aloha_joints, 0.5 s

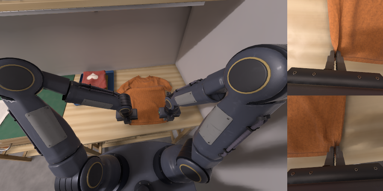R joints -40 22 -35 138 -18 26 25, 298 -179 821, 3 0 -100, -2 -100 0, 4. L joints -4 38 35 128 -57 48 83, 309 50 822, 3 0 -100, -2 -100 0, 4. Torso joints 448. Base. Head -7 54. Camera 45 -9 1451, 58 -7 -81, -12 -99 0
[-0.067, 0.663, 0.612, 2.229, -0.992, 0.833, 1.442, 0.04, -0.698, 0.377, -0.609, 2.407, -0.321, 0.446, 0.428, 0.04, 0.448, 0.000, 0.000, 0.000, -0.119, 0.949]

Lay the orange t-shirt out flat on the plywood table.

[-0.079, 0.645, 0.648, 2.309, -0.973, 0.811, 1.510, 0.06, -0.749, 0.338, -0.636, 2.486, -0.346, 0.444, 0.477, 0.06, 0.447, 0.000, 0.000, 0.000, -0.119, 0.949]
